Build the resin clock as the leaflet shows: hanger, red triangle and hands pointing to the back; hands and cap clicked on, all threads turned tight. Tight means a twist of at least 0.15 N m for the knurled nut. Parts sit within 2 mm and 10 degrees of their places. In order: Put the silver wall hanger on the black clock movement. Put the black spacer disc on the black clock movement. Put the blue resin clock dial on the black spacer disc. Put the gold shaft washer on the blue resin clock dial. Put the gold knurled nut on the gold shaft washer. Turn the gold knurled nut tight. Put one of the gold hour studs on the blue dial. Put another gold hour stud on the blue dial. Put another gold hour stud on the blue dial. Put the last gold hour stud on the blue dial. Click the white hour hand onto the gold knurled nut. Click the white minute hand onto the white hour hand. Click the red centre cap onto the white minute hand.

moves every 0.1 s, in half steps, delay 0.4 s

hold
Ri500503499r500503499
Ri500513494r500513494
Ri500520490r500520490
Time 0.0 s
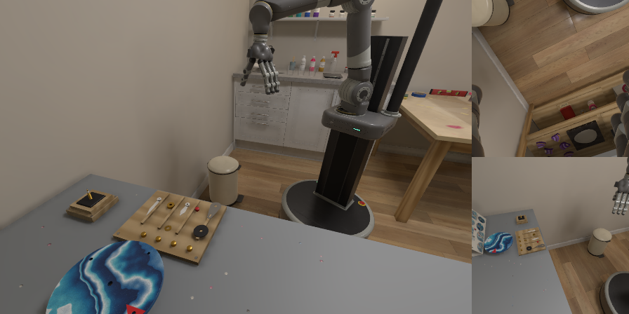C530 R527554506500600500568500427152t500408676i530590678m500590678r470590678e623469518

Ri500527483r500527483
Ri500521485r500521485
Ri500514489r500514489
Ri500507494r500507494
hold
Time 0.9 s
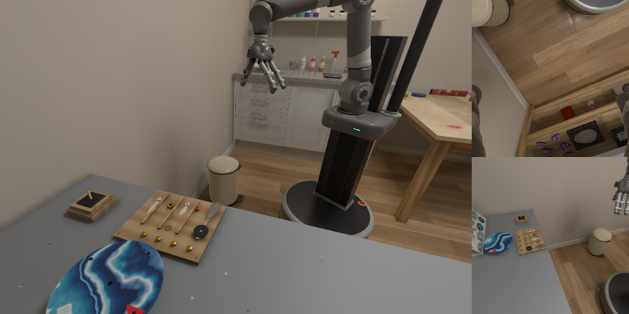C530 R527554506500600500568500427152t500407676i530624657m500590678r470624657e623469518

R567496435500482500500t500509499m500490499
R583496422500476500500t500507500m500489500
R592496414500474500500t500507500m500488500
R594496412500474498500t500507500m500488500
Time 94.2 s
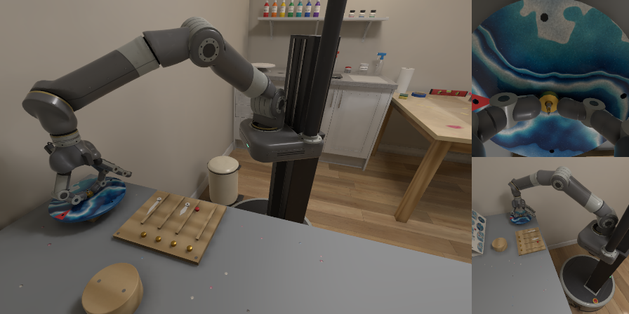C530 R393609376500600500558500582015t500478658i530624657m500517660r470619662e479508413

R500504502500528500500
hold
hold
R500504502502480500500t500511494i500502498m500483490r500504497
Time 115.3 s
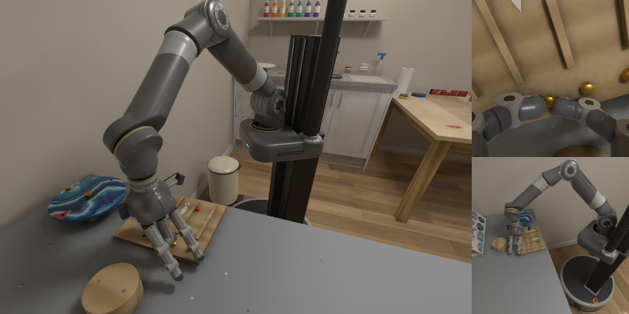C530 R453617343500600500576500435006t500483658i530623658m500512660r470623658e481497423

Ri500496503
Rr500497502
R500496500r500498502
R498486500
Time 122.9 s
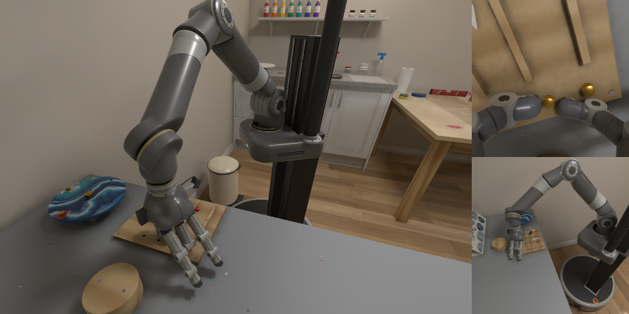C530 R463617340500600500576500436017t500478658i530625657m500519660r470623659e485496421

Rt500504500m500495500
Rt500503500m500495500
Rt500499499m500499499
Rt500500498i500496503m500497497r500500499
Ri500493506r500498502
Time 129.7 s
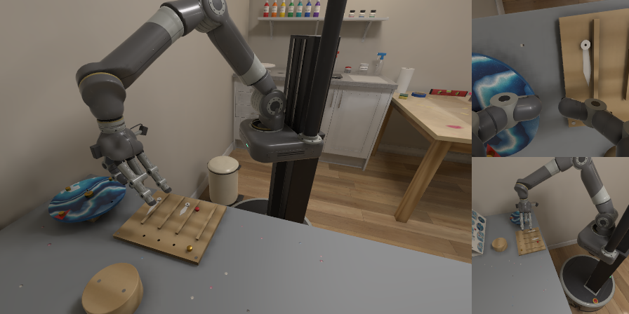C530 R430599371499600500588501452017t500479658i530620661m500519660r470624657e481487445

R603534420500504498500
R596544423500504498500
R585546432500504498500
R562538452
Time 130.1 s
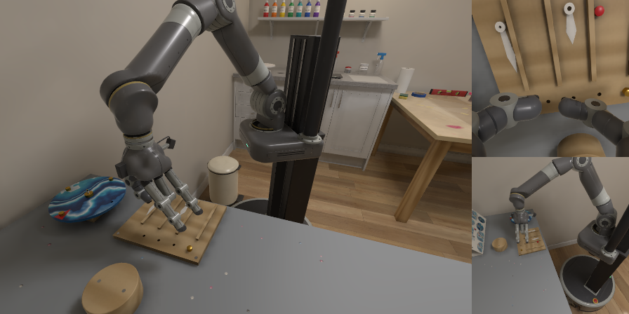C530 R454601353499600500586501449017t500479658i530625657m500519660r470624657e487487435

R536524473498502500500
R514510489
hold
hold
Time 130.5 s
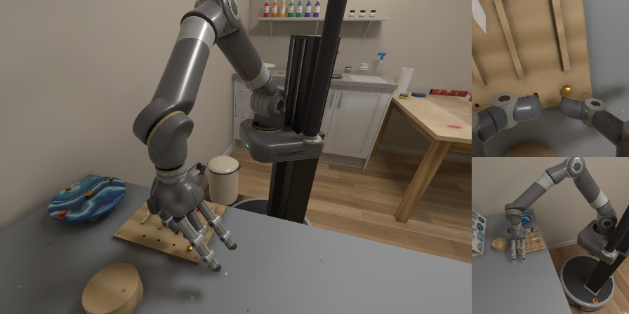C530 R473610338500600501584500446017t500479658i530625657m500519660r470624657e489493422

hold
hold
R500502500
R500504500
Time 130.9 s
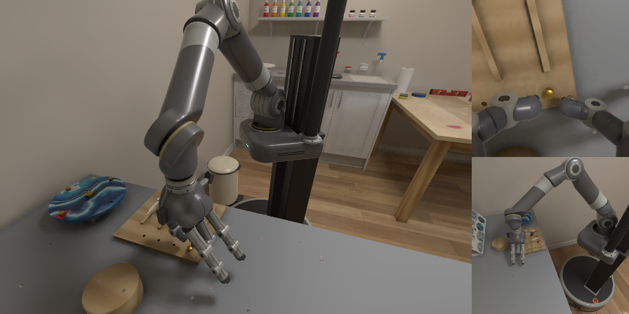C530 R474612337500600500584500446017t500479658i530625657m500519660r470624657e489493421

R500508498
R500514498
R500518500
R500516500
R500512500
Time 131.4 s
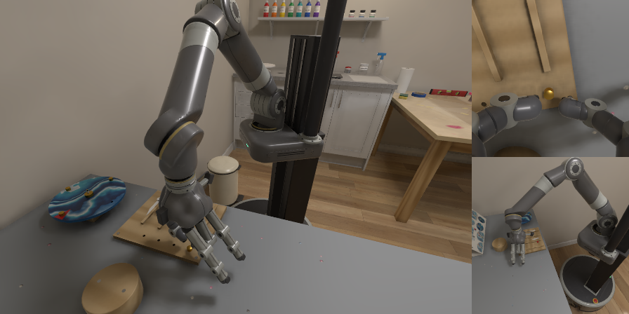C530 R474612337500600500584500446017t500479658i530625657m500519660r470624657e489494420

R500510500
hold
hold
hold
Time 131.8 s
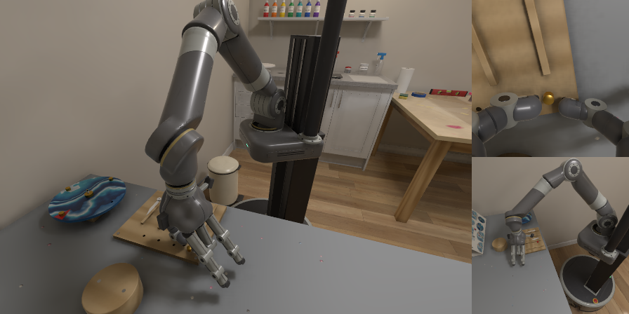C530 R474616336500600500584500446017t500479658i530625657m500519660r470624657e488495419

hold
Rt500504500m500496500
Rt500505500m500495500
Rm500495500
Rt500504500m500495500
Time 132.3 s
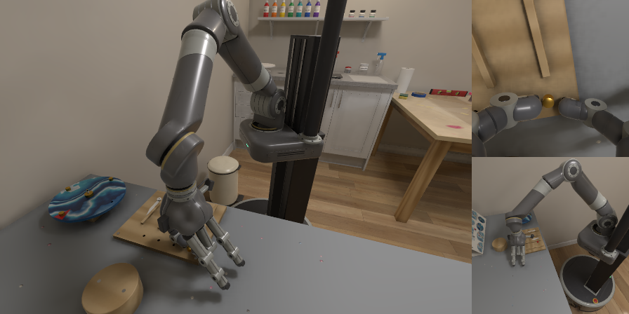C530 R474617336500600500584500446017t500479658i530625657m500519660r470624657e488495419

Rt500503500m500495500
Rt500498500m500495500
Rt500500499i500498501m500497498r500498501
Ri500495504r500495504
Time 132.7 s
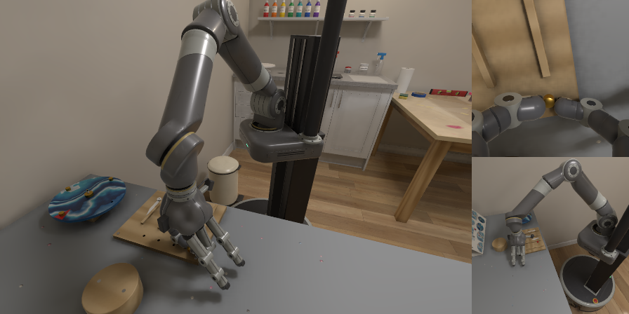C530 R474617336500600500584500446007t500483658i530625657m500513660r470624657e488495419

Rt500504498i500493506m500497498r500493506
Rt500504499i500494505m500498499r500494505
Rt500503499i500492506r500493505
Rr500494504
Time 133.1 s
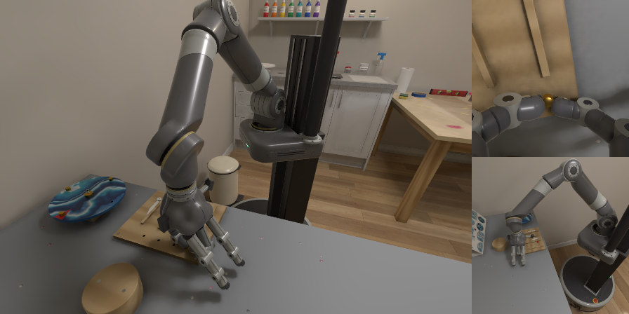C530 R474617336500600500584500446006t500482658i530622659m500511660r470622659e488495419

Ri500495503m500497499r500495503
hold
R500494500
R498486502
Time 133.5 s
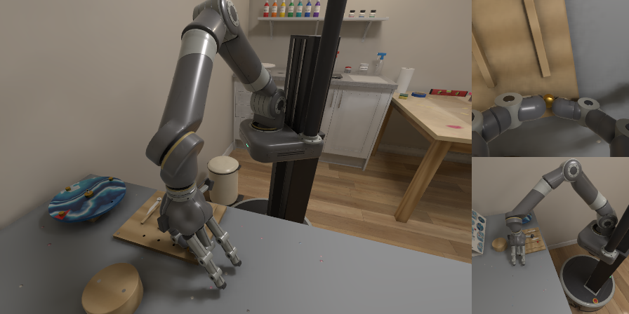C530 R474617336500600500584500446005t500483658i530614666m500512660r470614665e488495419

R489470506
R474456515
R448450528
R422452541
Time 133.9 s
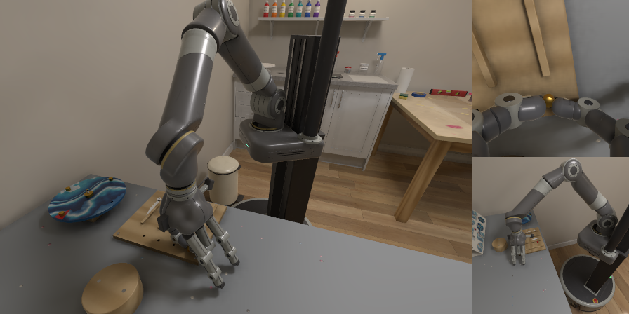C530 R474615336500600500584500446005t500483658i530611667m500512660r470611667e488495420

R403462550
R394474556
R391486559
R389494559
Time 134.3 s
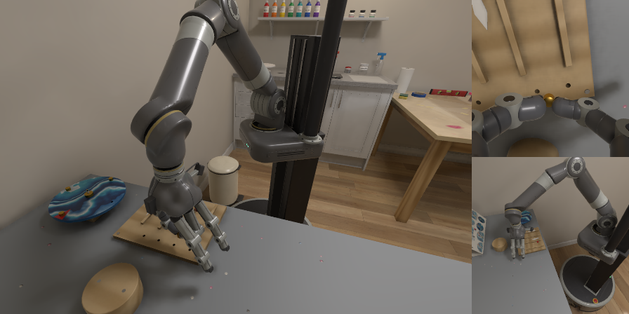C530 R463605342500600500584500446005t500483658i530611667m500512660r470611667e487491427

R389500559
R391502559500500500500
R396504556
R409506549
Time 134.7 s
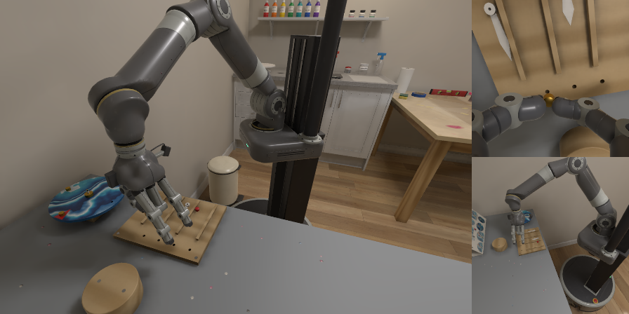C530 R440602355500600500584500446005t500483658i530611667m500512660r470611667e481491435

R437506532
R465506519
R485502509
hold
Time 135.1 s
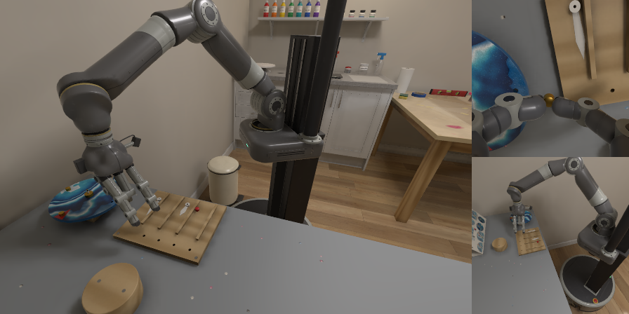C530 R417602367501600500584499446005t500483658i530611667m500512660r470611667e472496440

R500500500
hold
hold
R500506500
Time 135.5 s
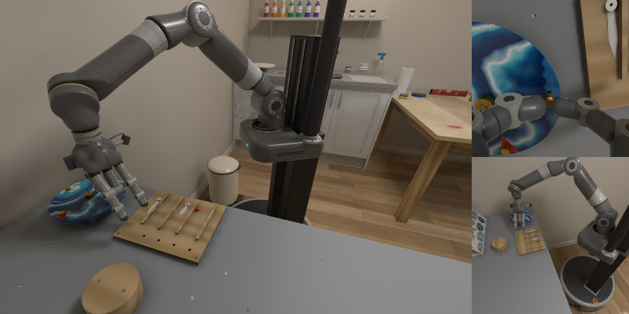C530 R412603369501600500584499446005t500483658i530611667m500512660r470611667e470497440

R500512500500500498500
R500516500
R500516500
R500512502498500500500
R500508500
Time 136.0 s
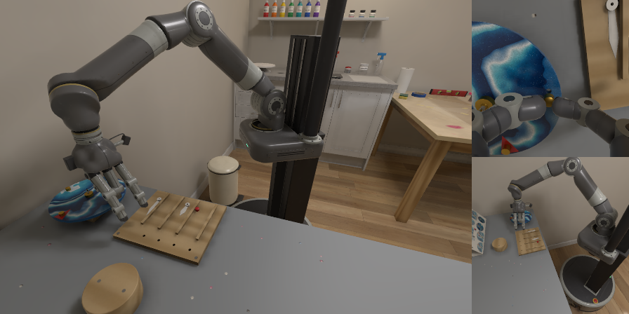C530 R412604369500600500584499446005t500483658i530611667m500512660r470611667e470498440

hold
hold
hold
R500498502i500500501m500498499r500500501
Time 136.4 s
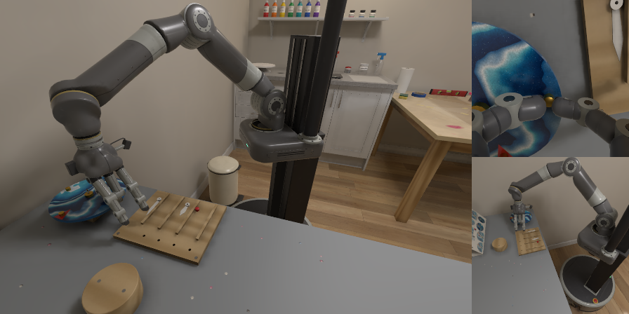C530 R412607369501600499584498446005t500483658i530611667m500512660r470611667e469499440

Rt500501500i500500501m500499500r500500501
R500496500t500499500i500499500m500501500r500499500
R500496500t500497500i500499500m500502500r500499500
R500492500t500496500m500504500
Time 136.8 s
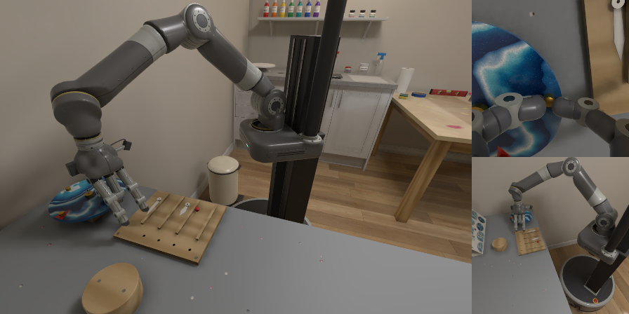C530 R412607369501600499584498446005t500483658i530611667m500512660r470611667e469499440

R502488502500502500500t500495500i500507495m500507500r500507495
R513476502500512500500t500497500i500510493r500510493
R531468504500528500500i500510493r500510493
R562474507502552500500i500508494r500508494
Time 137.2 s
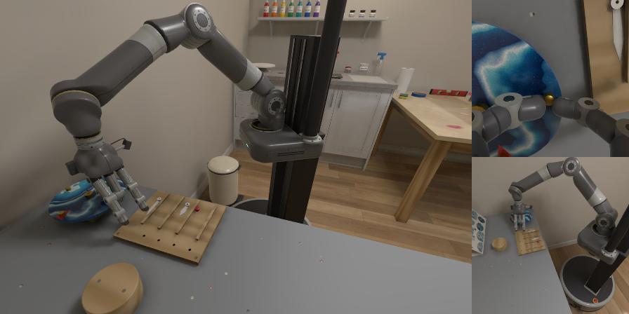C530 R412607369501600499584498446008t500482658i530610668m500513661r470610668e469499440

R587486510502572500500r500505496
R600496512502582500500i500502498e577444496
R598498515502584500500i500501499e578448494
R596504511500582500500r500501499e571458497
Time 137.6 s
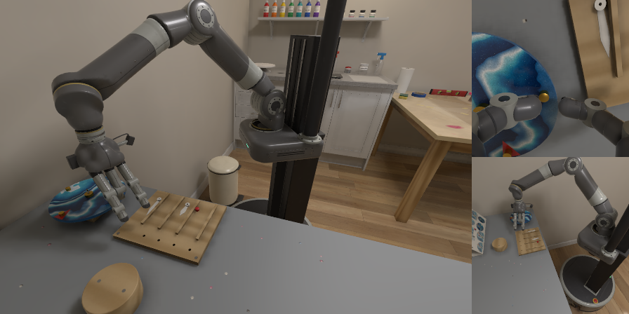C530 R417601370501600499574498433017t500478658i530621660m500519661r470621660e476492442

R594514513500580500500
R594524513502578498500
R592536512502576498500
R581544510502570498500
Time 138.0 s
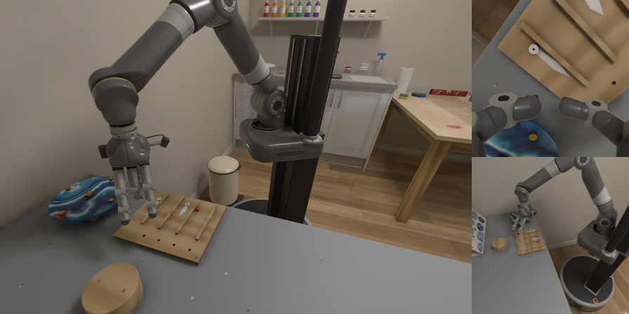C530 R438601373500600499521499402018t500478658i530624658m500519661r470624658e492481441

R556538508500550498500
R531524504500528500500
R513510502500512500500
hold
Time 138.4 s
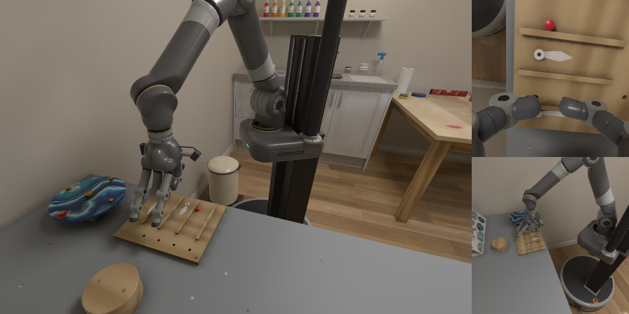C530 R459607375500600500463500407018t500478658i530624657m500519661r470625657e502477440

R500500500
hold
hold
R500502500
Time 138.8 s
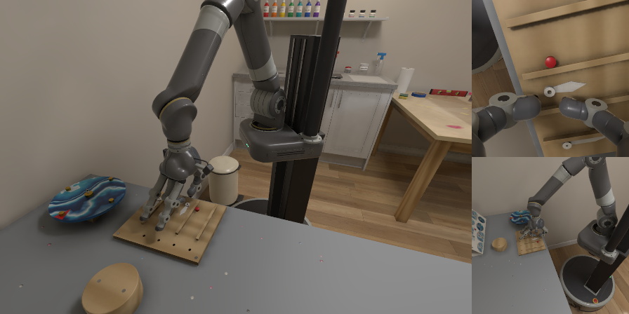C530 R465612376500600500445500416018t500478658i530624657m500519661r470625657e504477439

R498506500
R498512500
R498516500
R500520500
R500520500
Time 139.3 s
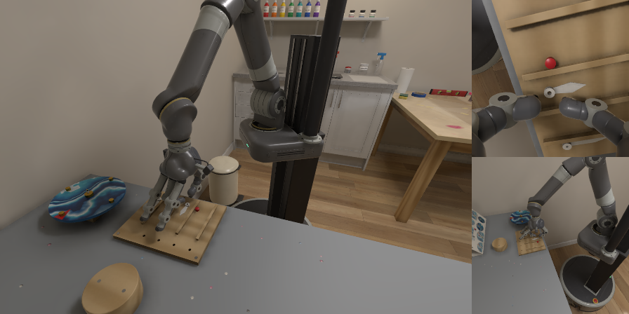C530 R465612376500600500446500416018t500478658i530624657m500519661r470625657e503477439

R500514500
R500508500
hold
hold
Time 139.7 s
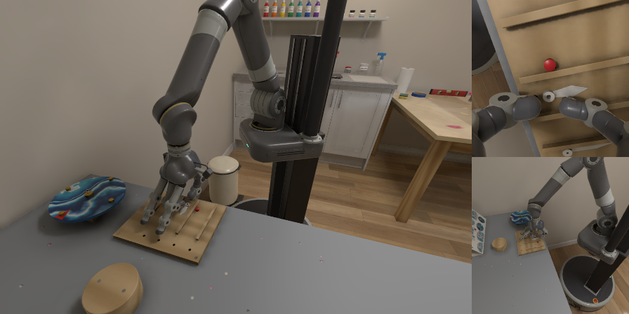C530 R465615376500600500446500416018t500478658i530624657m500519661r470625657e502478437

Rt500502500m500498500
Rt500505500m500494500
Rt500505500
Rt500504500m500494500
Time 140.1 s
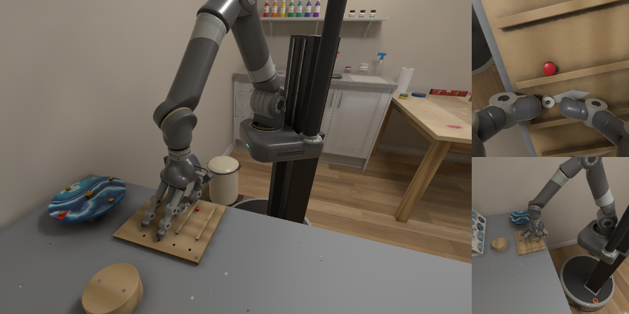C530 R465618376500600500446500416018t500478658i530624657m500519661r470625657e501479436

Rt500504500m500494500
Rm500494500
Rt500500499m500498499
Rt500501498i500496503m500496497r500496504
Ri500493506r500493506
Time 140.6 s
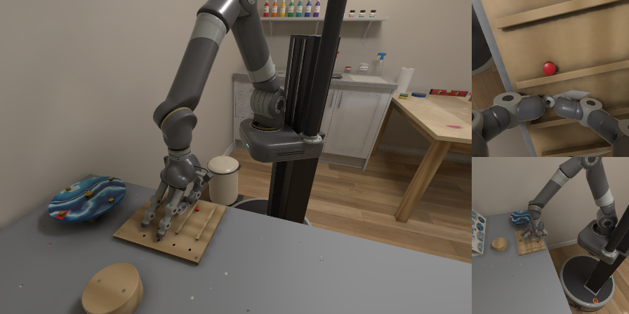C530 R465618376500600500446500416007t500483658i530624657m500513661r470625657e501479436

Rt500504498i500492506m500495497r500493506
Ri500492506r500493506
Ri500492506r500493505
Ri500492505r500495503
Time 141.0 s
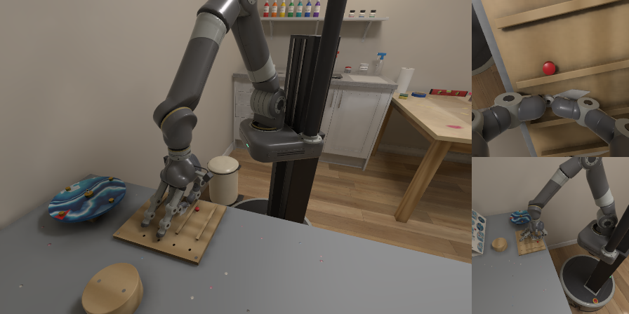C530 R465618376500600500446500416006t500482658i530622659m500511660r470623659e501479436

Ri500492505m500495498r500497502
R502498502i500493505r500494504
R500492502i500494504r500493505
R490474502
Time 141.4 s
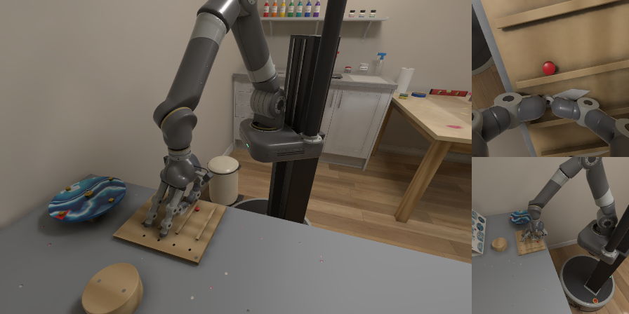C530 R464617376500600499446499416005t500483658i530615665m500511660r470615665e501479436

R476454500
R447442500
R418438499502502500500
R394446499
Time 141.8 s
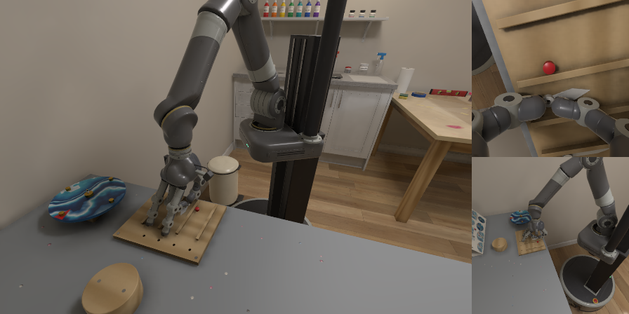C530 R464616376500600499446499416005t500483658i530608669m500512661r470609669e502478438

R384460499500502500500
R376476500500502500500
R370490501500504500500
R368500500
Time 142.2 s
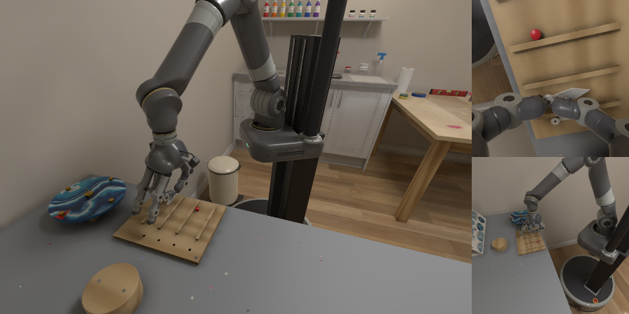C530 R451603376500600500445500416005t500483658i530606670m500512661r470607670e499478440

R368502500
R376504500498502502500
R386506501
R414508499498502502500
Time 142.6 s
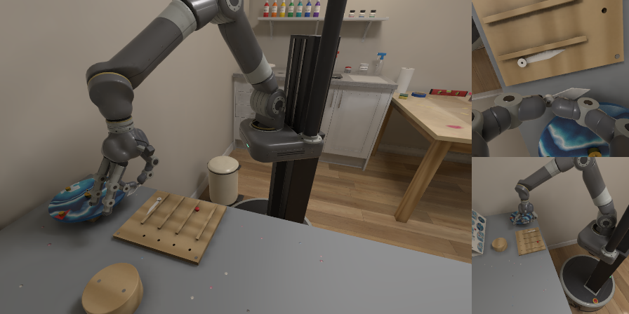C530 R423598376501600500443500418005t500483658i530606670m500512661r470607670e484487436

R445508500
R473504499
hold
R500498500500500502500
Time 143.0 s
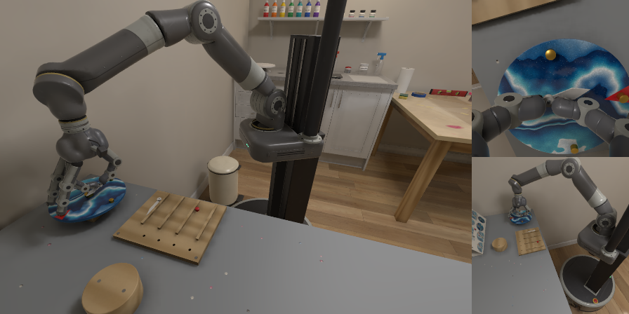C530 R397599376501600500442500418005t500483658i530606670m500512661r470607670e470501432

R502498500
hold
hold
R500502500500502500500
